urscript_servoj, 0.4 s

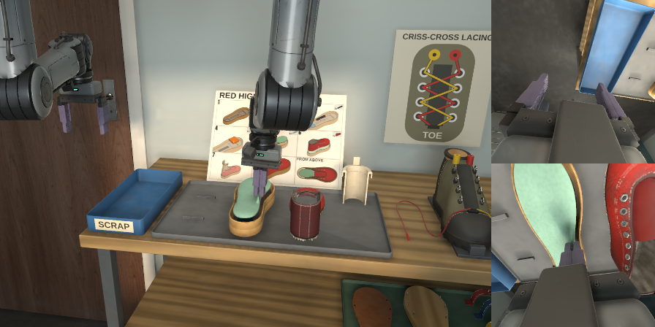R joints -7 -2 -13 84 4 -77 11, 368 -139 78, 0 5 -100, -4 -100 -5, 4. L joints -9 -2 13 111 2 -101 -15, 366 328 225, 0 0 -100, 0 -100 0, 94. Torso joints 770. Base. Camera -682 -280 548, 92 16 -35, 17 -99 0
servoj([-0.1173, -0.0420, -0.2231, 1.4647, 0.0758, -1.3502, 0.1844]) # right
rq_move(243) # right
servoj([-0.1611, -0.0309, 0.2305, 1.9333, 0.0348, -1.7695, -0.2667]) # left
rq_move(0) # left
set_torso([0.770])
set_base([0.000, 0.000, 0.0000])

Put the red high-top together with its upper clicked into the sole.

servoj([-0.1024, -0.0556, -0.1983, 1.4004, 0.0604, -1.3059, 0.1753]) # right
rq_move(254) # right
set_base([0.000, 0.000, 0.0003])
